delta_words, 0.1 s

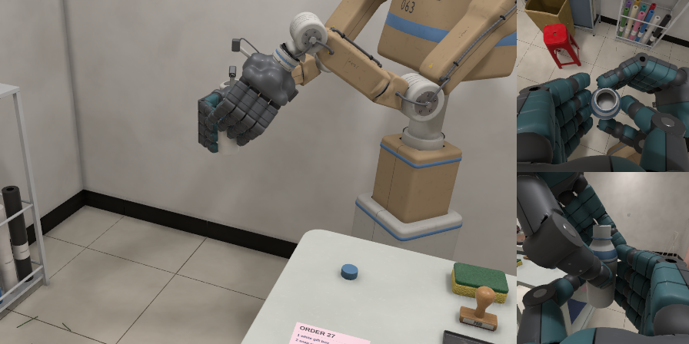R -47 479 1166, -1 0 -100, -100 1 1, 43, tips 0 -38 180, 43 30 183, 14 30 183, -14 30 183, -43 30 183. L -38 448 1150, -60 80 2, 1 -2 100, 47, tips 0 42 180, 43 -30 183, 14 -30 183, -14 -31 183, -43 -30 183. Camera 638, 2 45 89, 100 -5 0

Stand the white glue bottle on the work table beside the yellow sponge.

R away 1 open 1t500499500i500501500m500501500r500501500l500501500 L right 0 tipaway 0 close 3t500500500i500505500m500505500r500497500l500505500
